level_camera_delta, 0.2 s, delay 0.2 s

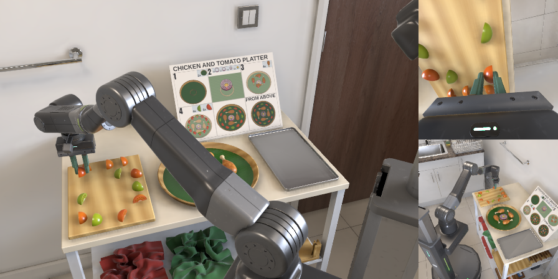R -423 798 1023, 0 100 0, -98 0 -19, 21. Base. Camera 866, -1 56 83, 100 1 0

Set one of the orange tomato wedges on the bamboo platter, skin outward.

R617495491500523500497 B500500500
